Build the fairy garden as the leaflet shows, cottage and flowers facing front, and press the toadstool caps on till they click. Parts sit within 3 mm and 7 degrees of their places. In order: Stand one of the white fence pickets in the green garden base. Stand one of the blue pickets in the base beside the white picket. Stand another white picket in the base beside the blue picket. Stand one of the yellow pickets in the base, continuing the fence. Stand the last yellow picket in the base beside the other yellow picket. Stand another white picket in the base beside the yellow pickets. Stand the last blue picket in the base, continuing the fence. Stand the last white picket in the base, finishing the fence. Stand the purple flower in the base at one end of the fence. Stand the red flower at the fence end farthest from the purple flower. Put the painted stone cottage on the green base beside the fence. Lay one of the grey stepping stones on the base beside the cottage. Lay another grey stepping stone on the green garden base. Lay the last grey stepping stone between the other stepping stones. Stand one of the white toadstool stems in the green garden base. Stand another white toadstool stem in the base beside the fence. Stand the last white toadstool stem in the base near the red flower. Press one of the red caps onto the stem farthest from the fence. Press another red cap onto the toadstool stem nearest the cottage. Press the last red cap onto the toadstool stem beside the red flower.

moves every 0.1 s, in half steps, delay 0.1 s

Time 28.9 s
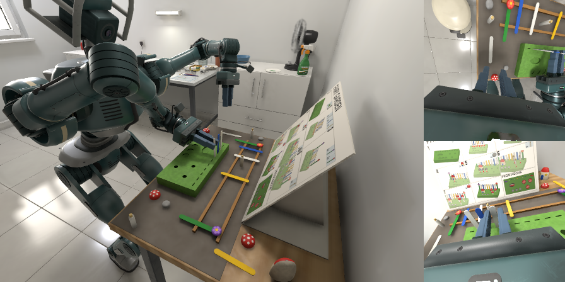C532 R502586383587526458457500410016e451521351 L514575439498596472445476420024e488534523

hold
R497498500
R493496503
R490488503
R489480505502502501507
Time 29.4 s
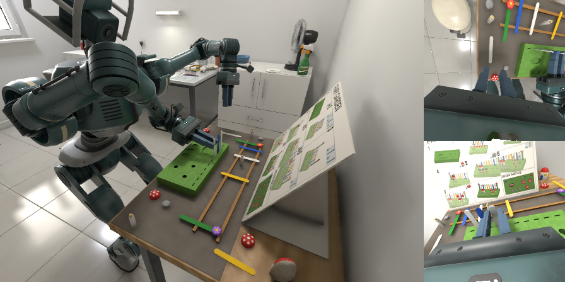C532 R501585384587526458457500410016e450520351 L514575439498596472445476420024e488534523

R497470500503502510500
R506464495509500521500
R516472484519500538500
R524484480526500553500
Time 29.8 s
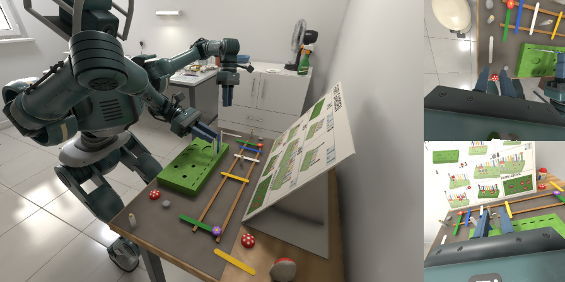C532 R501579383583538459456500410023e447516347 L514575439498596472445476420024e488534523

R528492478532500565500e464508426
R531498478536500570500e480526439
R532510472538498571500
R532524466535498569500
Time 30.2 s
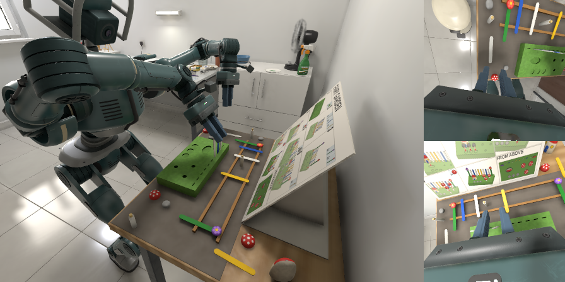C532 R508578378553580473455499411023e440516332 L514575439498596472445476420024e488534523

R533538460532498565500
R533546457528498557500
R531546456524498549500
R527538465519498538500
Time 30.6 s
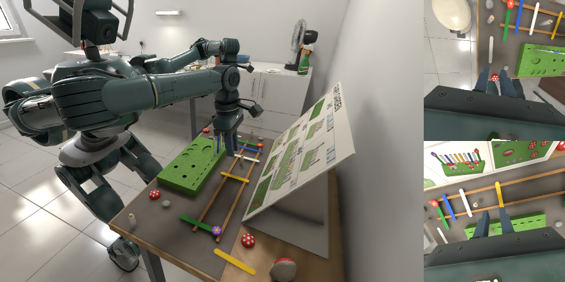C532 R515586369510599495457499410023e445529331 L514575439498596472445476420024e488534523

R522534472516500533500
R520532472514500529500
R515528479509500521500
R509522487506500512500
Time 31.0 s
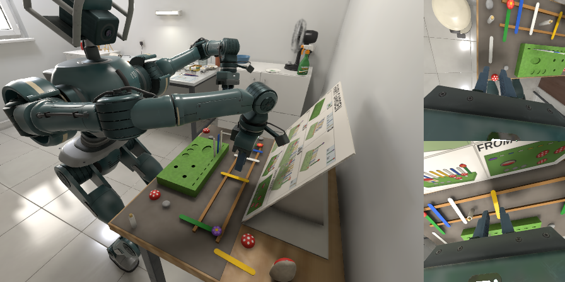C532 R519593363485599507457499410023e454540342 L514575439498596472445476420024e488534523

hold
R502504497
hold
hold
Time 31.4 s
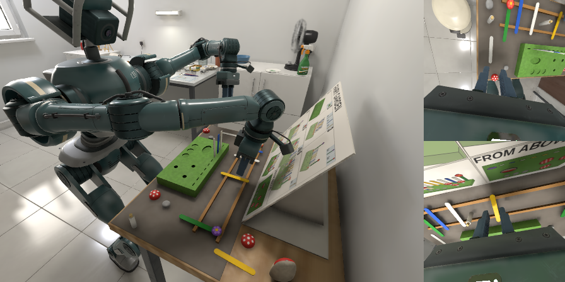C532 R520596362481598508457500410023e456543347 L514575439498596472445476420024e488534523

R500510497500502500500
R498522499
R500532500
R500536500
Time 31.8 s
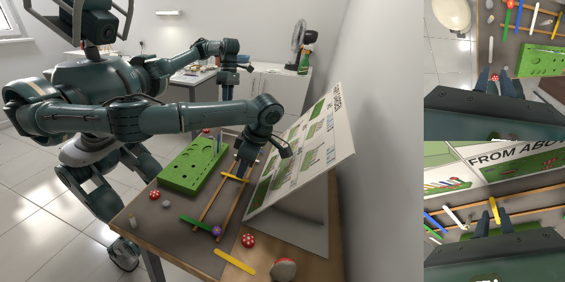C532 R520599362481598509457500410023e456545346 L514575439498596472445476420024e488534523

R500530500500502500500
R501518498
R501506498
R500502500
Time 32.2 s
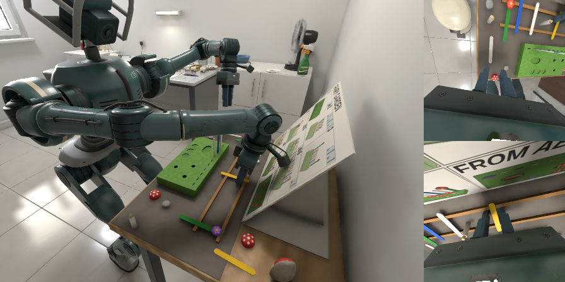C532 R520604362481598509456500410023e456548346 L514575439498596472445476420024e488534523

R500500500500500500477
R500500500
hold
hold
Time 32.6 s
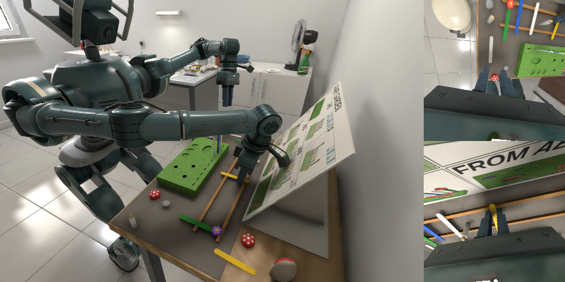C532 R520604362481598509456500410012e456548346 L514575439498596472445476420024e488534523

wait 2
R500490500
R499476502
R495456504497500493500
R490446507494500488500
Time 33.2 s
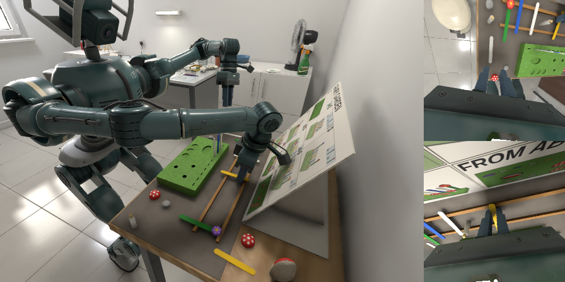C532 R520602362481598509456500410011e456547346 L514575439498596472445476420024e488534523

R481454513488500479500
R474468519486500471500
R469474520484500467500
R465474524481500462500
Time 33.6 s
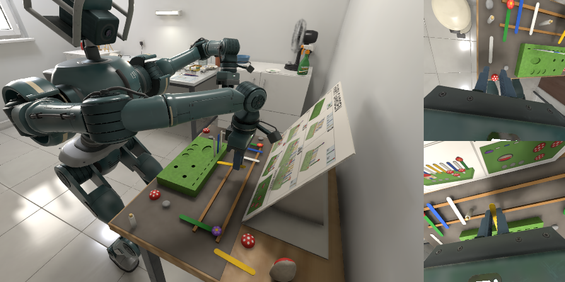C532 R516592365497600501456499410011e450537334 L514575439498596472445476420024e488534523

R459476530477498457500
R455474532474498450500e456438476
R460474528470500439500
R468472524465500431500
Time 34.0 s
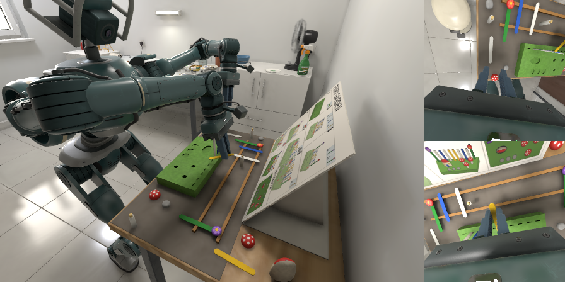C532 R508587370530594485456500410011e440525325 L514575439498596472445476420024e488534523

R478476517464500430500
R489478509464500433500
R494480508466500434500
R493482510468500438500
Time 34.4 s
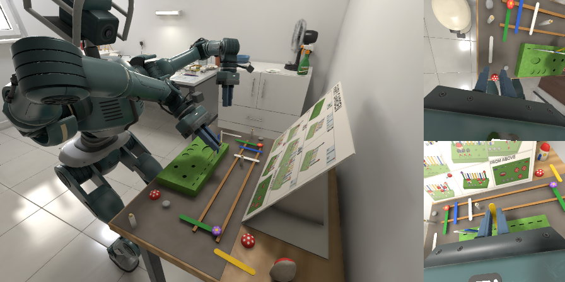C532 R503581374571560465456499410011e438516331 L514575439498596472445476420024e488534523

R487490515476500451500
R484500518484500467500e534510559
R487506515493500483500e520500548
R490508510e508494530
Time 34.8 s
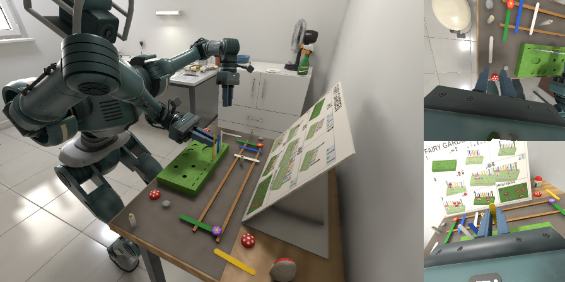C532 R501579377587523457456499410011e446517344 L514575439498596472445476420024e488534523

Re502496514
R499502502
hold
hold
R500502500
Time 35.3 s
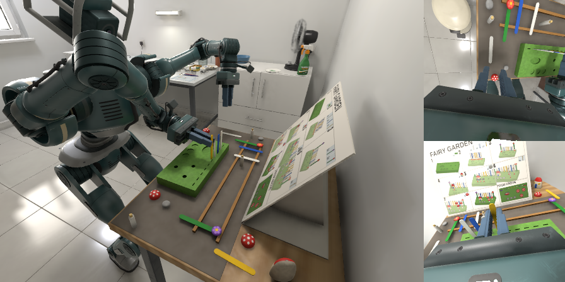C532 R499580378588521457456500410011e447516348 L514575439498596472445476420024e488534523

R502504501
R502506501
R502506501
R500506500
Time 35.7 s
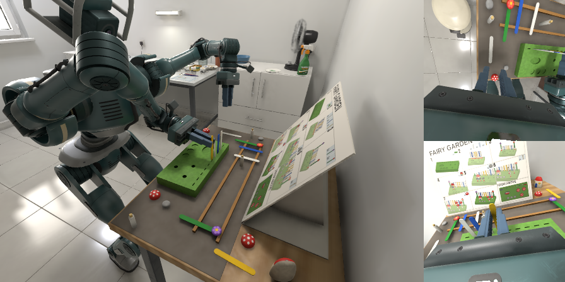C532 R499581378588521457456500410011e448516349 L514575439498596472445476420024e488534523

R500506500
R500508500
R500510500
R500510500
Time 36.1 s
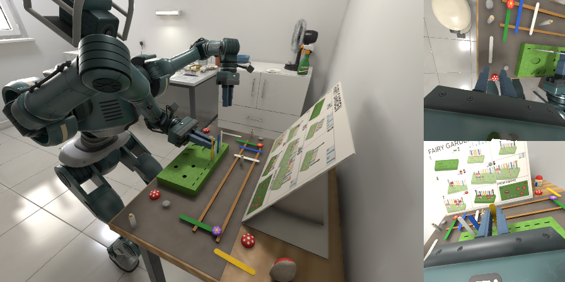C532 R499582378588521457456500410011e448517349 L514575439498596472445476420024e488534523

R500512500
R500512500
R500512500
R500510500
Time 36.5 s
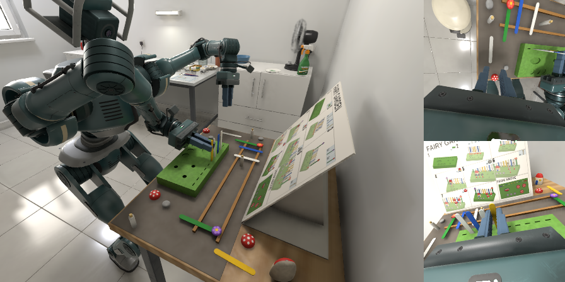C532 R499585378588521457456500410011e449519350 L514575439498596472445476420024e488534523

R500506500
R500504500500500500510
R500502500500500500505
hold
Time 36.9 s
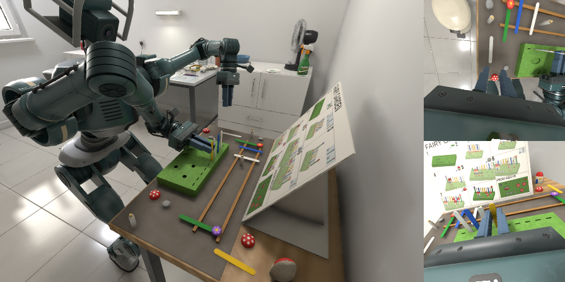C532 R499586378588521457456500410017e450520350 L514575439498596472445476420024e488534523

hold
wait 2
R499498502
R495496504
R491492506
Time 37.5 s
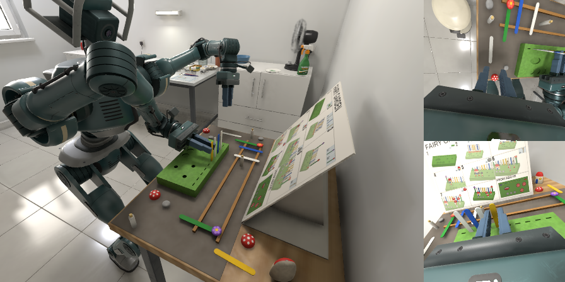C532 R499586378588521457456500410016e450520350 L514575439498596472445476420024e488534523

R489484505
R492472501506502499500
R496466499516504499507e480472483
R499470492535508495500e474478464
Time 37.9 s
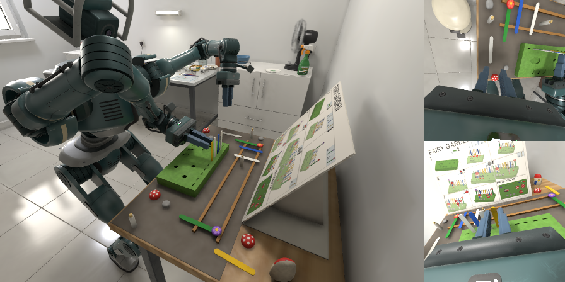C532 R497581379588522457455503411016e449518349 L514575439498596472445476420024e488534523

R500476486552514493500e474498440
R502488480563520494500
R502496480569524493500
R502498480567528491500
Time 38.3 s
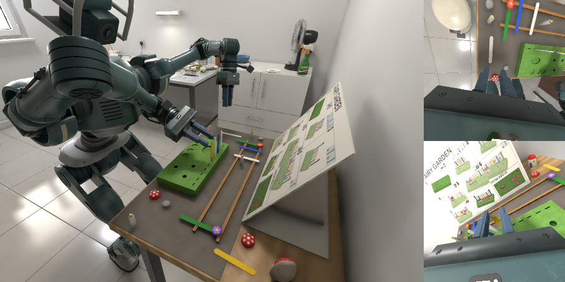C532 R497577376584536458446538425023e443517338 L514575439498596472445476420024e488534523

R502498480565530492500
R502498480566534493500
R501498481565536495500
R499498480565540495500
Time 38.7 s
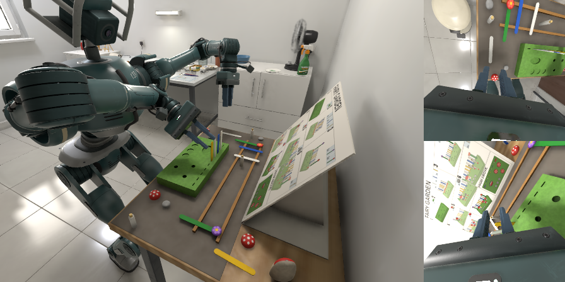C532 R498577371576553462435570468023e439524325 L514575439498596472445476420024e488534523

R501498478562544495500
R500498476561548497500
R500500473558548497500
R501506457556550498500
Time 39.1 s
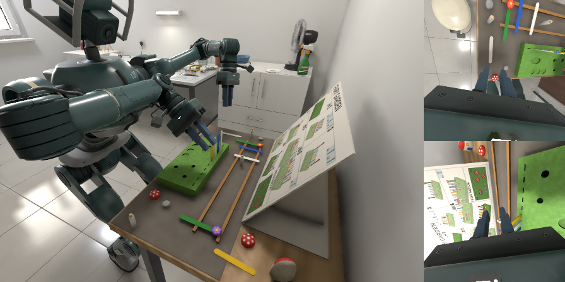C532 R498576366565568466436573525023e435532316 L514575439498596472445476420024e488534523

R505514437554554499500
R507522421550554502500e457532460
R509528411548554502500
R511530402545558502500
